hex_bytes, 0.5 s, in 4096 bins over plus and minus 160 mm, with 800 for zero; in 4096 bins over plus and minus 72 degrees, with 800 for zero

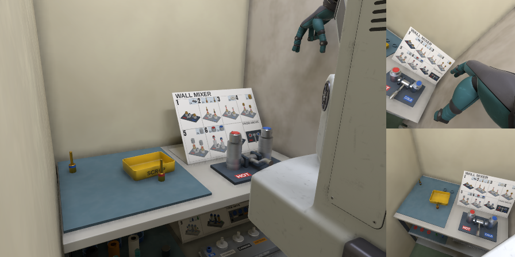R 390 -14 944, 0 100 0, -40 0 91, 93, tips 15 -10 122, 24 103 119, 6 105 123, -9 32 79, -18 32 70. Base. Camera 433, 1 28 96, 100 -2 0

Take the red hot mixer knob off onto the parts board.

7F6808802800800800000800800800800800800800800800800800800800800800697A12800
